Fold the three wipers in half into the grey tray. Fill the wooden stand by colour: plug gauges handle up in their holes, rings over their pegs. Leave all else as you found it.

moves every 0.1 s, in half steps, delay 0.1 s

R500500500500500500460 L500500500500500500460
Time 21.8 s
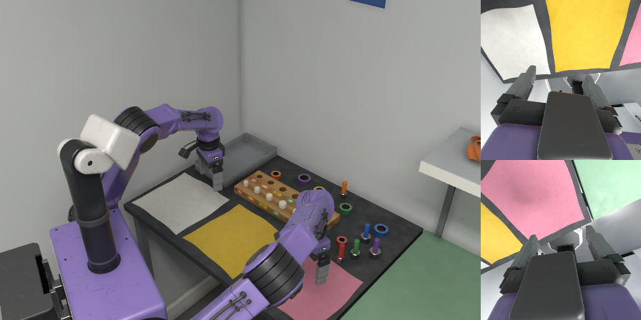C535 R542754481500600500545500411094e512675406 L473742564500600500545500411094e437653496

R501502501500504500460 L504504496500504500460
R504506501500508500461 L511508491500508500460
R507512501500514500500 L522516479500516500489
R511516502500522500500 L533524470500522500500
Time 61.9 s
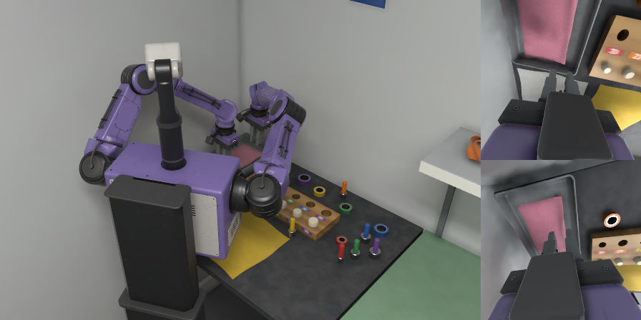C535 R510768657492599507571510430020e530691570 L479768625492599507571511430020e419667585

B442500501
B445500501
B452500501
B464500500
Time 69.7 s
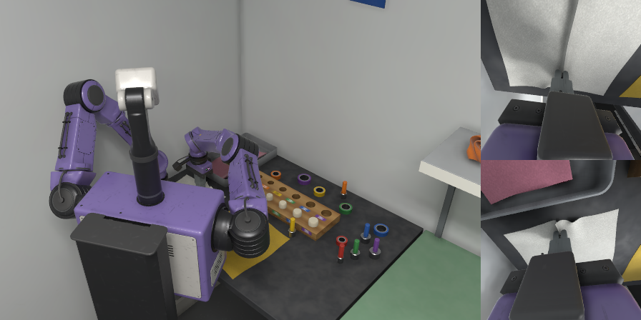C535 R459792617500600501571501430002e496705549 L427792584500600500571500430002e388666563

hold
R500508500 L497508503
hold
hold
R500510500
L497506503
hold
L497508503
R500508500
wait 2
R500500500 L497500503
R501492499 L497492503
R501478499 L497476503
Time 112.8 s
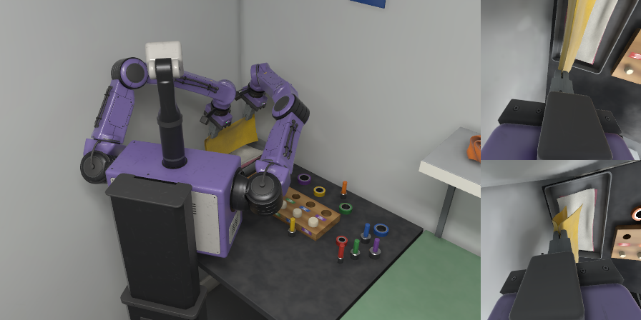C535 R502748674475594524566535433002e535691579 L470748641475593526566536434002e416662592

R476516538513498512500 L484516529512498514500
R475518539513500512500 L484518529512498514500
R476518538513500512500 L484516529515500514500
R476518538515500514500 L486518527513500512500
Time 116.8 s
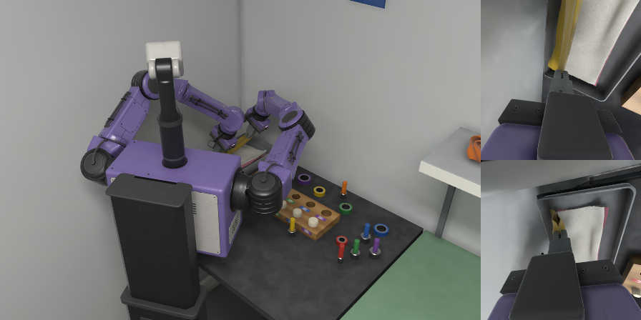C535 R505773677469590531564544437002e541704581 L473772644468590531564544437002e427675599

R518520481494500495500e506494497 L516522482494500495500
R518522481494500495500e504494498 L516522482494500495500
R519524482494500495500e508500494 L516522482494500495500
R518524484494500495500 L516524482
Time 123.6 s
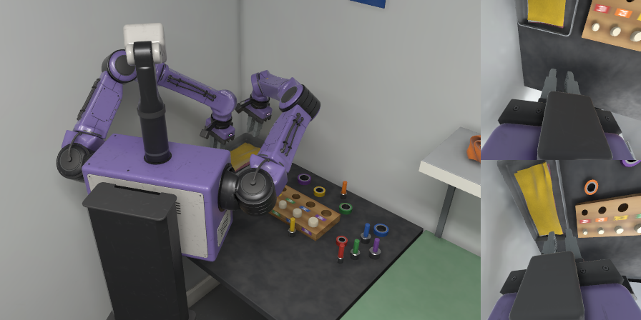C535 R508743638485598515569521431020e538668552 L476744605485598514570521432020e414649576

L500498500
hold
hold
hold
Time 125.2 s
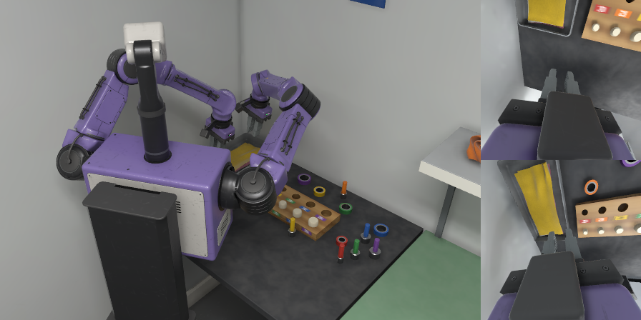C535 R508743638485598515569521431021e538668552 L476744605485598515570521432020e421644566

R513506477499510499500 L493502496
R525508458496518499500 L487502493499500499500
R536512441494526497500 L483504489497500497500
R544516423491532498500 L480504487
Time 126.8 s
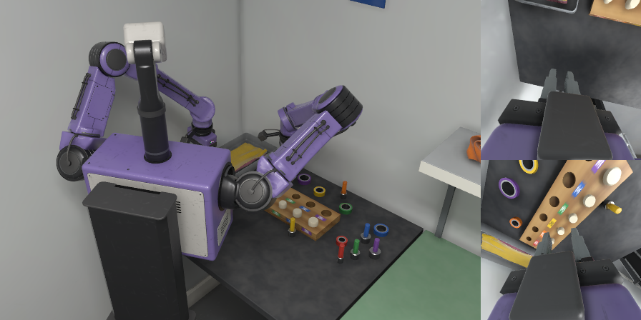C535 R538755587499600503502504400040e561653516 L462748597492599508571512430020e408638566

R556522404494542497500 L471508484
R554524403496542499500 L472508483496500496500
R553524404497542500500 L474506484
R553524404499542499500 L474506484496500496500
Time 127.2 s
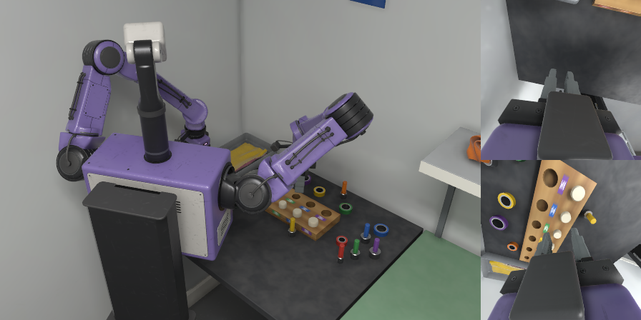C535 R547758570500600501478501402040e564653503 L457749594494600506571509430020e404637566

R553524404499542499500e500490429 L474508484
R553526404499542499500e471462457 L473508486496500496500
R553526404497544500500e443436494 L471508484
R554524406499544499500e430428517 L471508484496500496500
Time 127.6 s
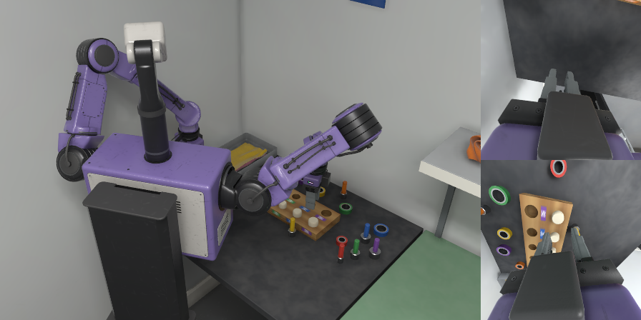C535 R556763555499600501455501410040e561648494 L453751592496600504571506430020e400636566

R556522407499544499500e437442521 L473508486
R557522406500542497500e454460515 L473508486496500496500
R557522406499542499500e472478507 L474508484
R552520412499540499500e485488502 L477508484497500497500
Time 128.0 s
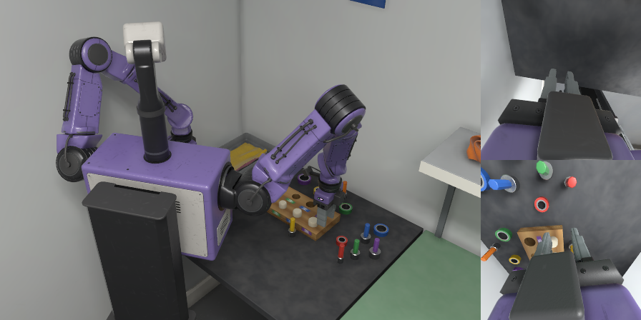C535 R565767539500600501434500425040e553640497 L448752589498600502571503430020e396635566

R544520423499536499500e496496499 L478506485497500497500
R534516439499528499500e499498499 L483504489
R525512455499520499500e501500499 L486504495
R514506473 L491502498499500499500
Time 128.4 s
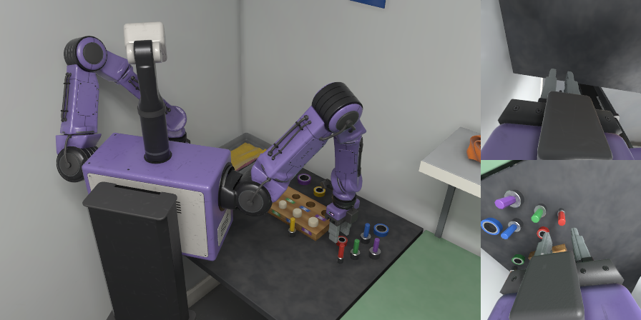C535 R572770526500600500421500439040e552640496 L444753587500600501571501430020e393635565

hold
R503500494500502500500 L499500499
R500500500
hold
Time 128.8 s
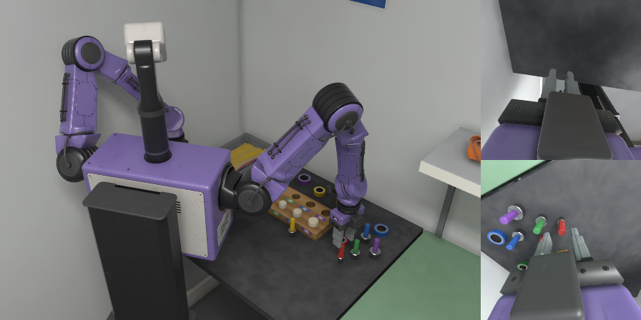C535 R574771524500600500419500442040e552640495 L444753587500600500571500430020e392635566

hold
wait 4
R499506501
R499516501
R500528500
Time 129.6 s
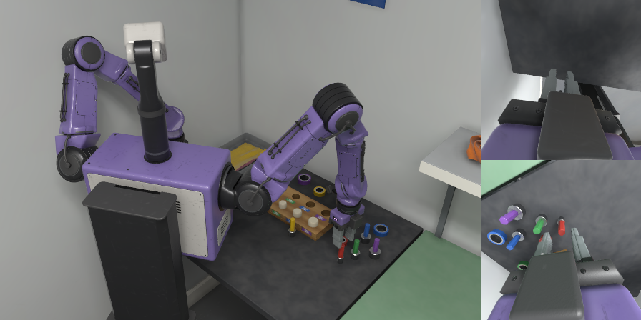C535 R574771524500600500419500442040e553640496 L444753587500600500571500430020e392635566

R500538500
R500544500
R500544500
R499538499
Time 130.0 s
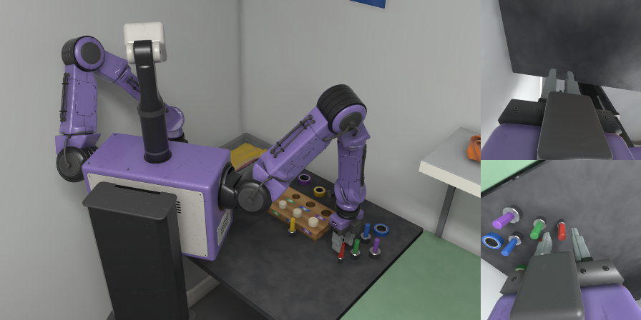C535 R574778524500600500419500442040e557645501 L444753587500600500571500430020e392635566

R499528499 L500500500
R500516500
hold
hold
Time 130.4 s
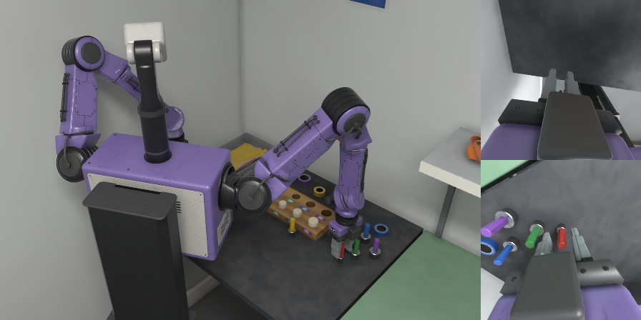C535 R574782524500600500419500442040e559647504 L444753587500600500571500430020e392635566

hold
R499500499500500500492
hold
R500500500500500500492
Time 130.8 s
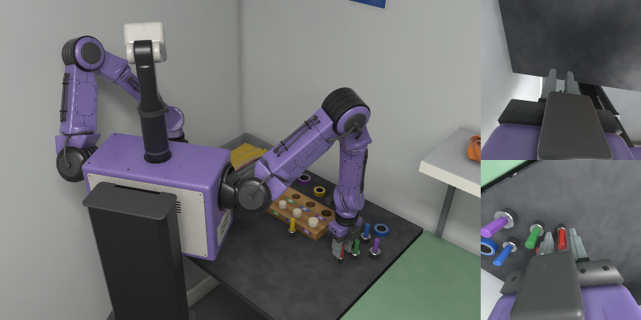C535 R573782524500600500419500442032e559647504 L444753587500600500571500430020e392635566

R500500500
R500500500500500500492
hold
R500500500500500500492
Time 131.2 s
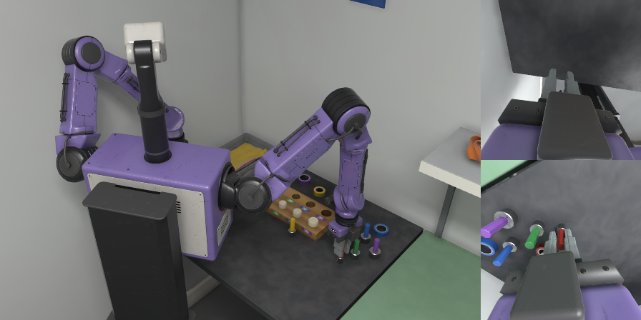C535 R573783524500600500419500442017e559647504 L444753587500600500571500430020e392635566

hold
hold
hold
R499488501500500500493
R499476501e484482494
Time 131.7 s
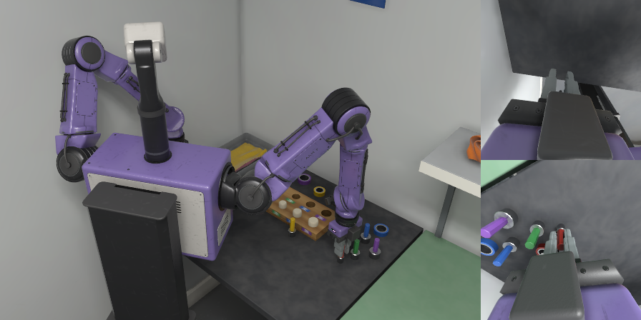C535 R574782524500600500419500442015e559647504 L444753587500600500571500430020e392635566

R495460506e474470484
R492450512499498499500e467466480
R483448528499492499500e467468483
R475454545500486500500e469472496
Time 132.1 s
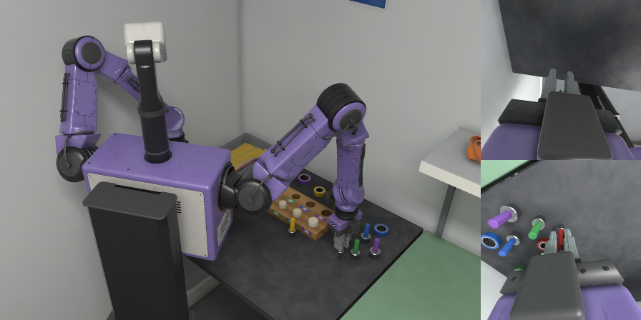C535 R572775526501600500419500441015e554642501 L444753587500600500571500430020e392635566

R464464562500482500500
R459476574499480501500
R454484583499478501500
R451488585500478500500
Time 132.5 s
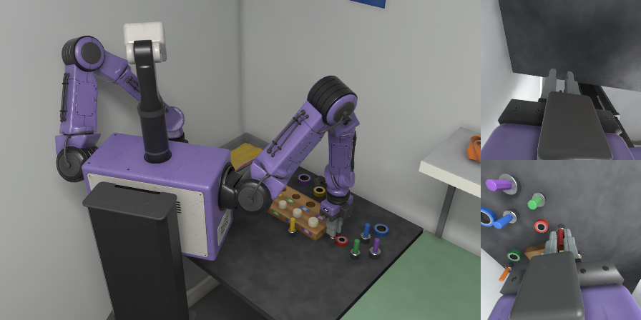C535 R566770537500600499427500432015e550639506 L444753587500600500571500430020e393635566

R448488588501478501500
R448488588501478501500
R448490588501478501500e486506547
R450492590501478501500
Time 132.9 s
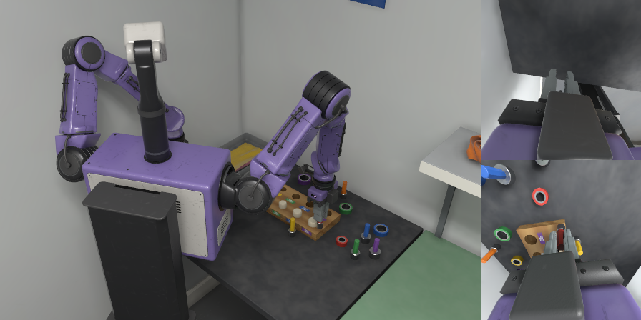C535 R557768552500600499436500423015e548640513 L444753587500600500571500430020e393635566

R450494590501478501500
R450496590501478501500
R448498588503478500500
R448498588503478500500e482518554
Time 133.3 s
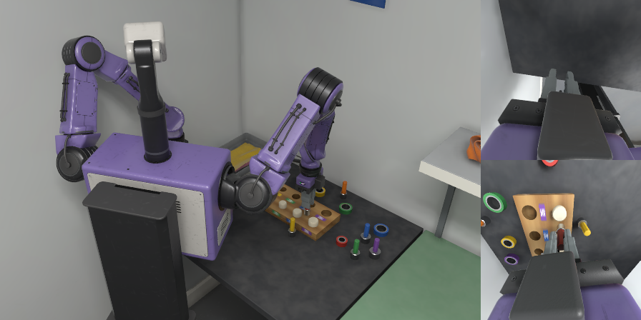C535 R549768567500600499446500416015e546642522 L444753587500600500571500430020e393635566

R448498588500478500500e478520556
R448498588500478500500e480522555
R448498588500480500500e481526553
R450498590501480501500e481528550
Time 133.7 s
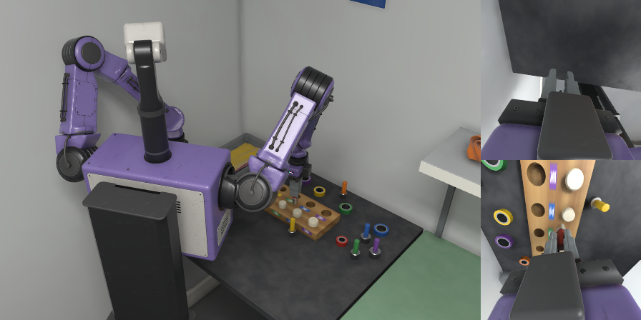C535 R540767582501600499458500409015e542646532 L444753587500600500571500430020e393635566

R450498590501480501500
R450498590501478501500
R448498588501478501500
R448500588501478501500
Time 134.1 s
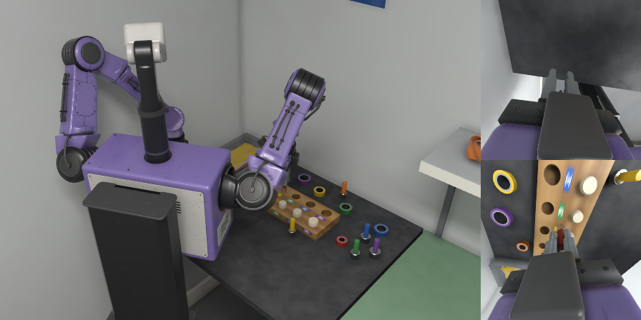C535 R532767597500600499469499405015e538651540 L444753587500600500571500430020e392635566

R448500588503478500500
R450500587501480499500e464540551
R450502587501480499500e461544551
R450508584501480501500e461548551
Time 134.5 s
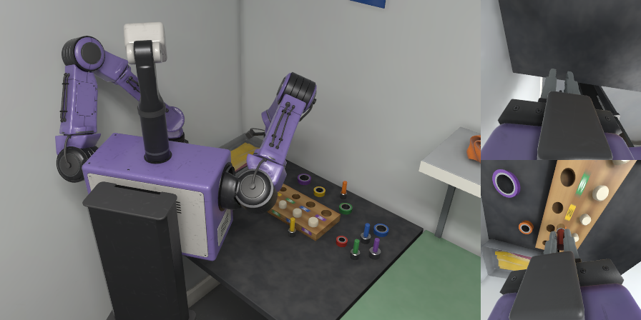C535 R523767612501600499481499402015e533658549 L444753587500600500571500430020e392635566

R452514576501482501500
R459520565501484501500
R467520551503488500500
R476516538503492500500
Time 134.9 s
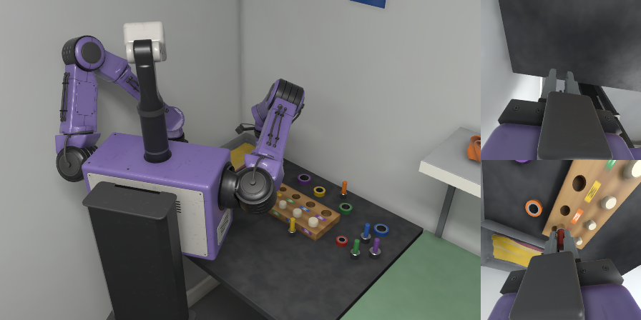C535 R515770624500600499491499400015e527667556 L444753587500600500571500430020e393635566

R485510522
R493504510500498500500
hold
hold
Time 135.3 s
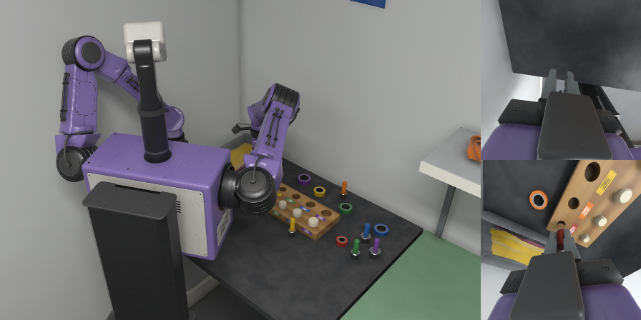C535 R514772626500600500492500400015e526670558 L444753587500600500571500430020e393635566

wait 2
R500504500
R503508500
R503512500
R501514501
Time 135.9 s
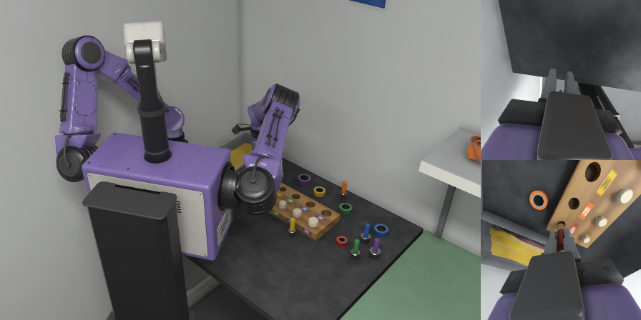C535 R514773627500600500492500400015e526671558 L444753587500600500571500430020e393635566

R500514500
R499514499
R499512499
R499512499
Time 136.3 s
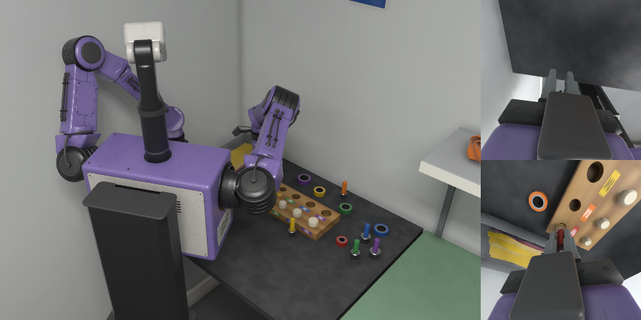C535 R514775627500600500492500400015e526672559 L444753587500600500571500430020e393635566

R500514500
R501516501
R501514501
R501514501
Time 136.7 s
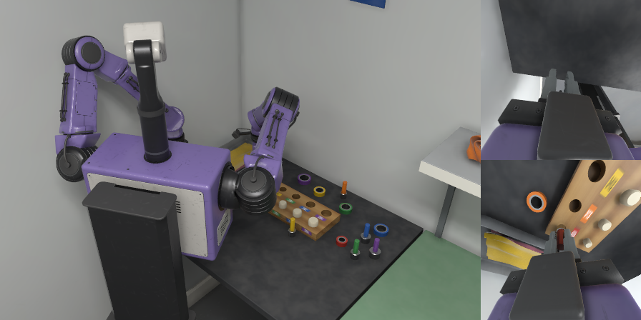C535 R514777626500600500492500400015e526674559 L444753587500600500571500430020e393635566

R500514500
R500514500
R501514501
R501514501
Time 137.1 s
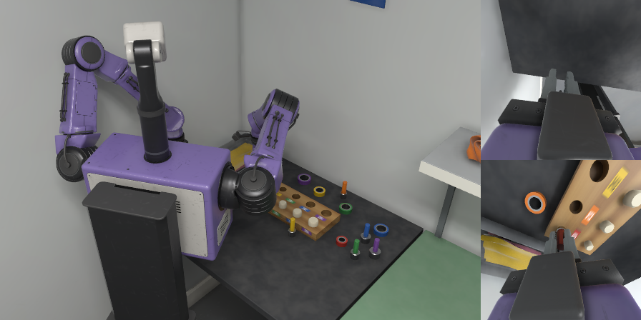C535 R514780626500600500492500400015e526675560 L444753587500600500571500430020e393635566

R500500500
hold
hold
hold
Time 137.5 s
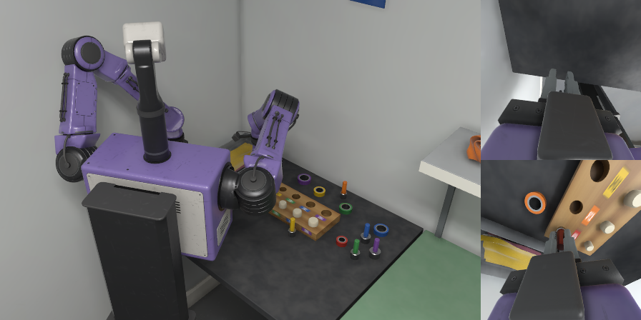C535 R514780626500600500492500400015e526675560 L444753587500600500571500430020e393635566

hold
hold
R501500501500500500521
hold
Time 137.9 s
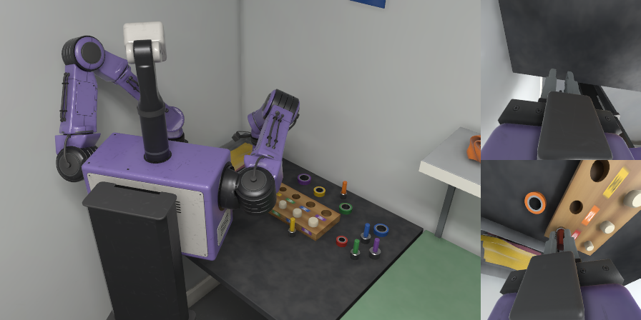C535 R514780626500600500492500400016e526675560 L444753587500600500571500430020e393635566

hold
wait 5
R499500499
R500500497
hold
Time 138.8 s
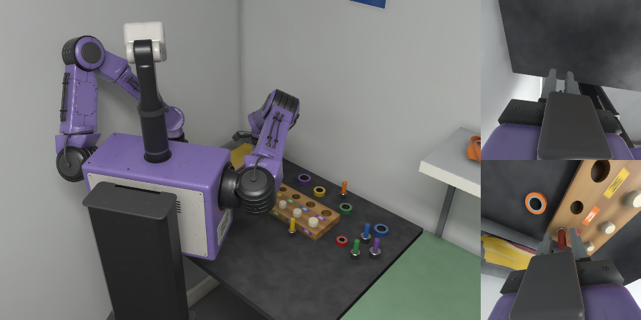C535 R514780627500600500492500400036e526675560 L444753587500600500571500430020e393635566

hold
hold
R500488500
R500474500
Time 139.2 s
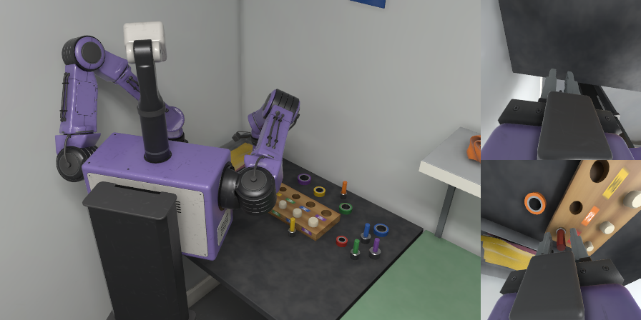C535 R514779626500600500492500400036e526675560 L444753587500600500571500430020e393635566

R503456500
R508442497500498500500
R525440491501492496500
R545446484501484493500
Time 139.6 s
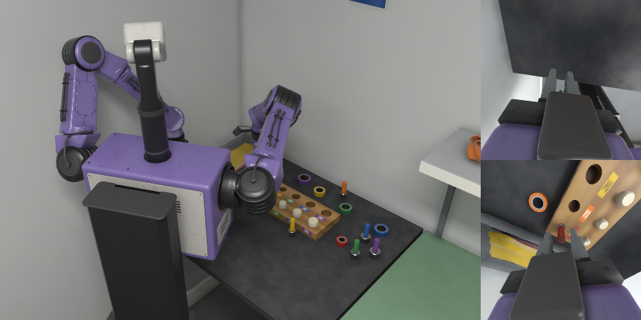C535 R515771626501600500494500400036e528669557 L444753587500600500571500430020e393635566

R568460476501476487500e520456472
R585472470501470484500e524462471
R596480466499468483500e528466469
R600486465499466483500e533470468
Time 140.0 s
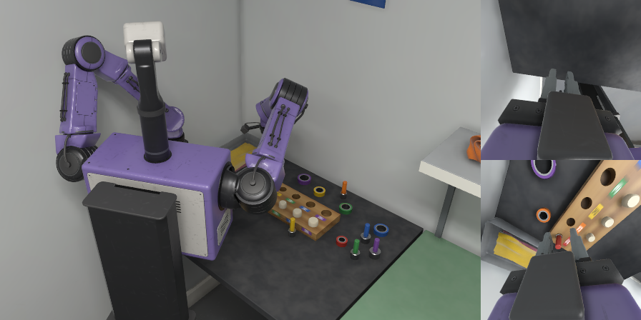C535 R528765622509600502509501400036e532662552 L444753587500600500571500430020e393635566

R603490465501466484500e535474467
R603494465502466483500
R602500466504470484500
R599504466504472487500
